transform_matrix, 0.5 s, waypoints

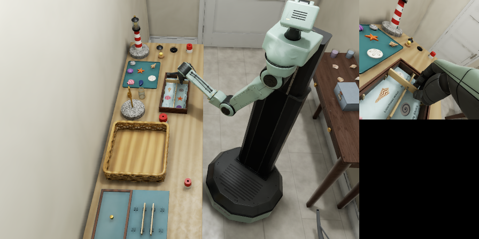R 20 -623 65, -2 -5 -100, -79 -61 5, 0, tips 20 45 149, 30 65 150, 8 63 150, -13 52 67. Base. Camera 1151 342 1522, -47 -41 -79, -65 76 0
matrix: 0.613 -0.790 -0.023 0.020 -0.790 -0.611 -0.055 -0.623 0.029 0.052 -0.998 0.065; gripper: 0.000; thumb: 0.020 0.045 0.149; index: 0.030 0.065 0.150; middle: 0.008 0.063 0.150; ring: -0.013 0.052 0.067
base: 0.000 0.000 0.000

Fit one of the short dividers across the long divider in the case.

matrix: 0.612 -0.790 -0.037 0.021 -0.790 -0.612 -0.031 -0.624 0.002 0.048 -0.999 0.056; gripper: 0.001; thumb: 0.021 0.057 0.145; index: 0.029 0.059 0.148; middle: 0.007 0.057 0.146
